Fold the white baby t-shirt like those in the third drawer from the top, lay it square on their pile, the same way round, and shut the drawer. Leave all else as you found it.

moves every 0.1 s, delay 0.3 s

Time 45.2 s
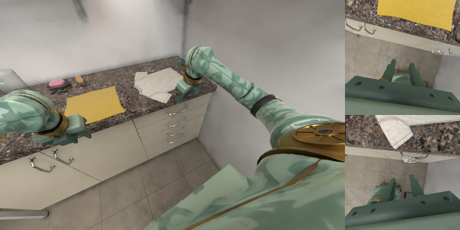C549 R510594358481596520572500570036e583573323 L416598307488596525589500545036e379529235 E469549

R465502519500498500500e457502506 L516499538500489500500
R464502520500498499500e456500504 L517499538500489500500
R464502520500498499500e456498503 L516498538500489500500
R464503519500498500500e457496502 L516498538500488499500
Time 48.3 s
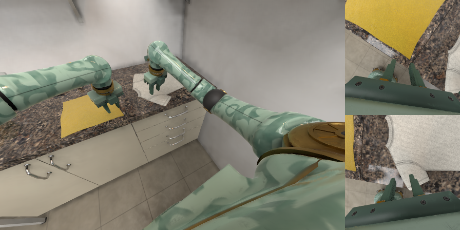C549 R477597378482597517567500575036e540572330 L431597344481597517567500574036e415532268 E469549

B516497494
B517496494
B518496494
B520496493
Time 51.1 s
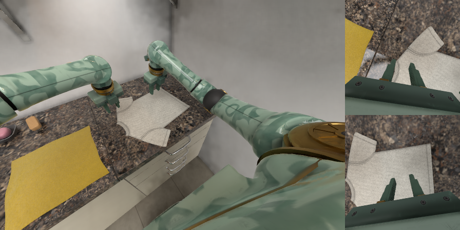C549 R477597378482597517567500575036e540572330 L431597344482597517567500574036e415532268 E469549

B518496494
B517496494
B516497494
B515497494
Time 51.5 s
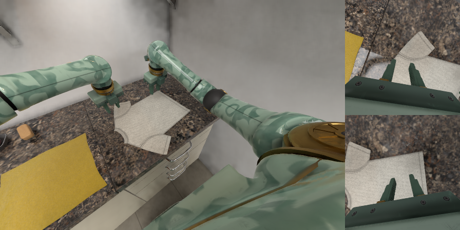C549 R477597378482597517567500575036e540572330 L431597344481597517567500574036e415532268 E469549

B514497495
B513497496
B512498496
B511498496
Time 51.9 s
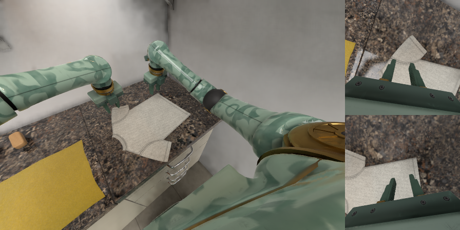C549 R477597378482597517567500575036e540572330 L431597344481597517567500574036e415532268 E469549

B510498496
B508498497
B507499498
B506499498
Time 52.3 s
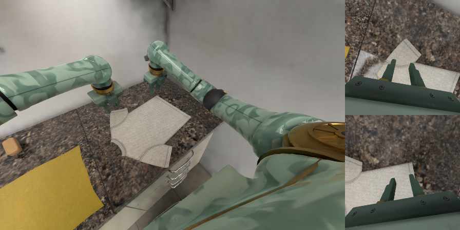C549 R477597378482597517567500575036e540572330 L431597344481597517567500574036e415532268 E469549

B505499498
hold
B502500500
hold
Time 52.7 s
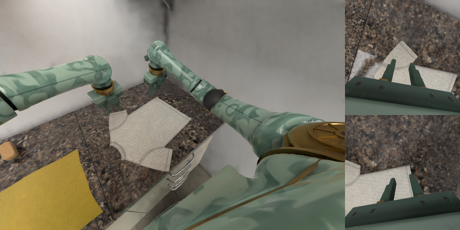C549 R477597378482597517567500575036e540572330 L431597344481597517567500574036e415532268 E469549

hold
hold
hold
hold
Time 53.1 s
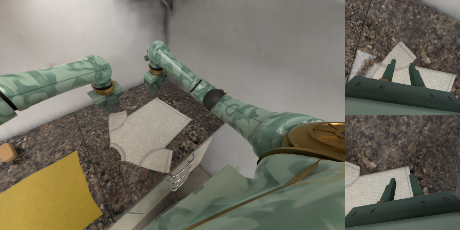C549 R477597378482597517567500575036e540572330 L431597344481597517567500574036e415532268 E469549

hold
E503498
E519490
E539481
E549476
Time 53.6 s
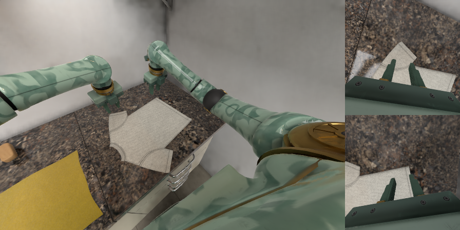C549 R477597378482597517567500575036e540572330 L431597344481597517567500574036e415532268 E469549

E539481
hold
hold
hold
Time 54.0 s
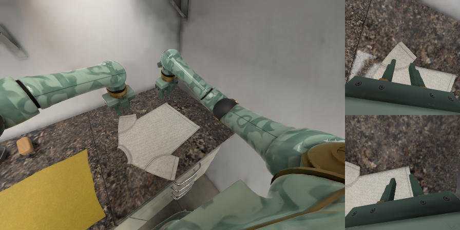C545 R494598379484597519575500566036e551573323 L445598350484597519575500566036e420533277 E475545

hold
hold
hold
R498507501499500499500 L497507503499500499500
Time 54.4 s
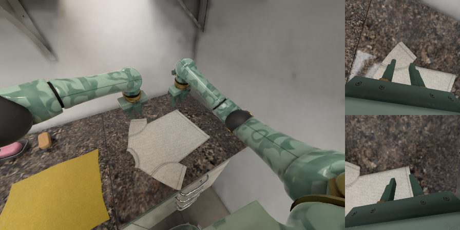C543 R506599378485597520580500560036e558574319 L455599354485597520580500560036e424534283 E480543

R497514503497500498500 L495514508
R496518504496500497500 L493518510498500499500
R495517503496500497500 L493517510498500499500
R496517503497500497500 L493517509498500499500
R496515503497500498500 L494516509499500499500
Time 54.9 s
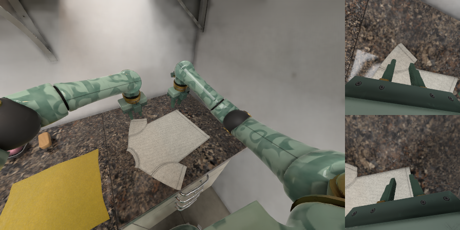C543 R505603380487598517580500560036e556574319 L454603356486597519580500560036e425537283 E480543

R498514502498500498500 L496515506
R498512501 L499512502
R499511500 L500511500
R499510500 L500510500
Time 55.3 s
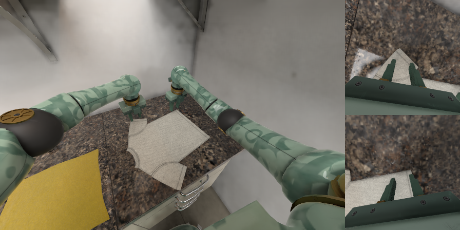C543 R503610381491599512580501560036e551573319 L451610360488598516580500560036e431544284 E480543

R500506500 L500506500
L499502500
hold
hold
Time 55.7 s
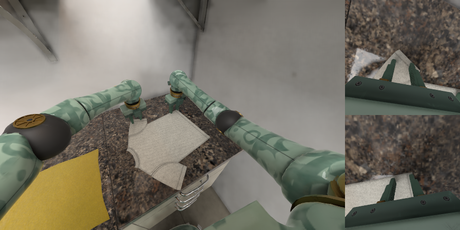C543 R503615382492599512580500560036e549574318 L451615360488598516580500560036e433547284 E480543

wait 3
R500499499
hold
hold
R500500499
R500501499 L500501500
R500502499 L500502499
R501503499 L501503499
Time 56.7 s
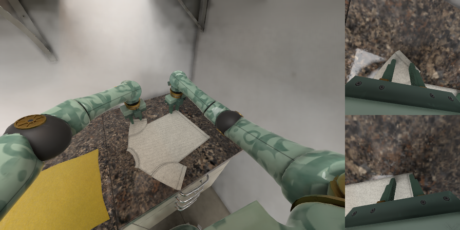C543 R503615382491599512580500560036e550575318 L450616360488598516580500560036e433548284 E480543

R500503499 L500503499
R500503500 L500502500
R500502500 L500501500
R500501499
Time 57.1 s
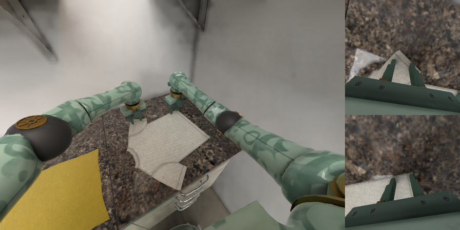C543 R503616381491599512580500560036e550575318 L450616360488598516580500560036e434548284 E480543

hold
hold
hold
R500501500 L500501499
R500502500 L500502499
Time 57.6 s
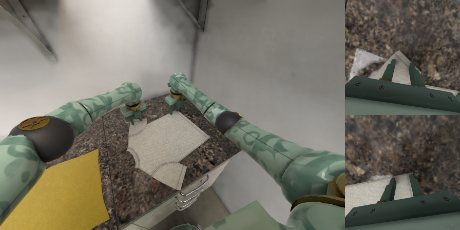C543 R503617381491599512580500560036e550575318 L450617361488598516580500560036e434549284 E480543

L500503500
R500503499 L500503500
hold
L500503500
hold
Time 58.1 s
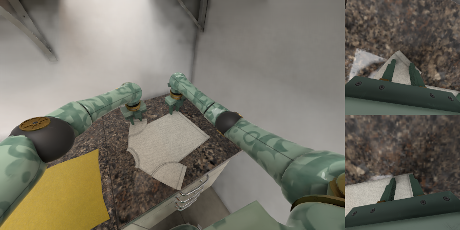C543 R503617382491599512580500560036e549575318 L450618361488598516580500560036e434549285 E480543

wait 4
R499504499500500500493 L500503500500500500493
R497503498
R496503496500500500493 L500502500500500500493
R495503496 L500502500499500500493
R495503496499500500493 L500503500499500500493
R495503495 L500503500500500500493
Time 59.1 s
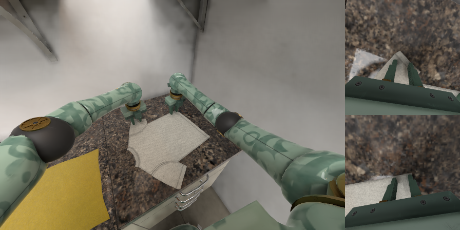C543 R503617381491599512580499560029e549576318 L450618361488598516580500560029e434549285 E480543

R496503496500500500494 L500503499500500500493
L500503499500500500494
R499503500500500500497 L500502500500500500496
R500503500 L500503500500500500497
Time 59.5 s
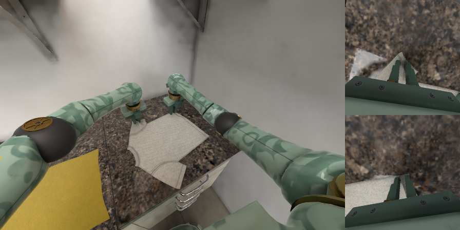C543 R501617380491599512580500560016e549576318 L450618361488598516580500560015e435550285 E480543

R500503500499500500497 L500503500500500500497
hold
hold
hold
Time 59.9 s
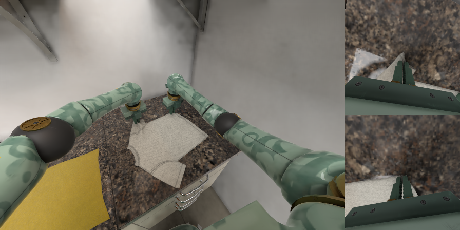C543 R500617379492599513580499560005e549576317 L450618361488598516580500560005e434549285 E480543

hold
R501499500502500502500 L500495499501500501500
R501496500504500504500 L501487498502500502500
R502493499504500504500 L502482497503501503500
R502491498504500503500 L504481494504501503500
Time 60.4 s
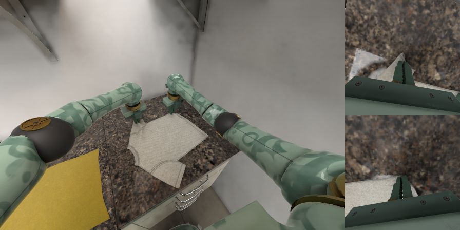C543 R500617379491599512580500560004e548576318 L450618361488598516580500560003e434549285 E480543

R503491498504500503500 L505482492504500503500
R503492497504500503500 L506484492504500502500
R503493497504500503500 L508485490503500502500
R503493496504500504500 L509486488503500503500
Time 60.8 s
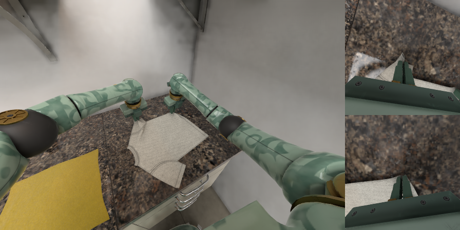C543 R501614379486597518580500560004e553579316 L452610359484596522580500560003e428544284 E480543

R504493496504500504500 L510487487503500503500
R505494495504500503500 L510489486504500503500
R504495495504500503500 L511490485504500503500
R504496495504500503500 L512491485503500503500
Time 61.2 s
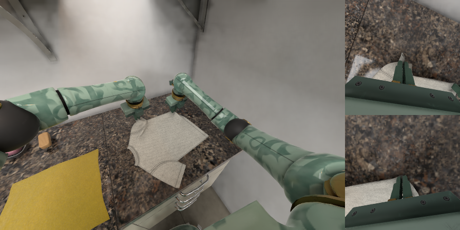C543 R502612377481595524580500560004e558581315 L455604354480594527580500560003e424538283 E480543

R505496495504500503500 L512493484503500503500e502485499
R506497494504500503500 L513495483503500503500
R505498494504500503500 L513497483503500503500
R505498494504500503500 L513498483504500502500
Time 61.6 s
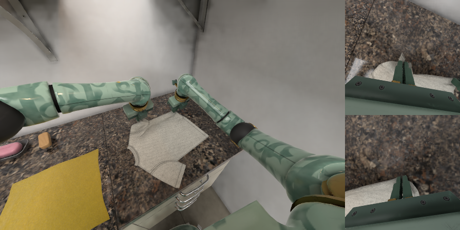C543 R504610375477593530580500560004e564584313 L460600348476592532580500560003e422532282 E480543

R505500494504500503500 L514500482504500502500
R505500495504500503500 L513501483503500503500
R503500496 L508501490
hold
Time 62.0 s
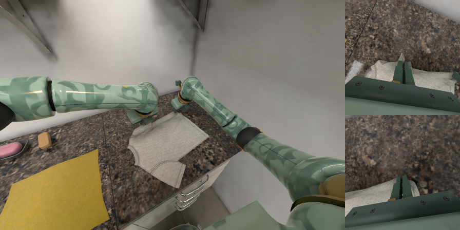C543 R506609373473590535580500560004e569587310 L465599341473589537580500560003e423527282 E480543

R500500500500500500500
hold
hold
hold
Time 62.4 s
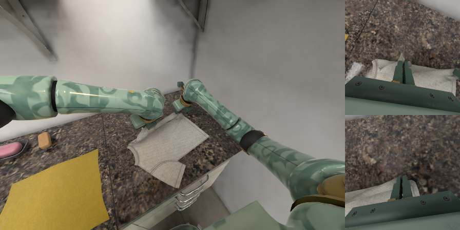C543 R507609372471588538580500560004e572589308 L468600338471587539580501560003e426525282 E480543

hold
L500500499e498507501
Le491525502
Le485542501
Le487551500
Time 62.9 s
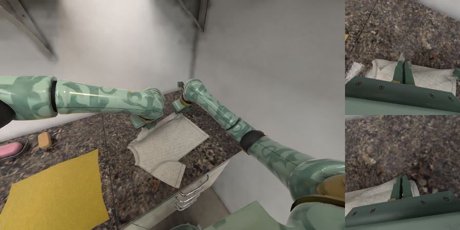C543 R507609372471588538580500560004e572589308 L468600338471587539580501560003e426525282 E480543

L499500500e492553497
Le498553495
Le505551493
L499501499e510552491
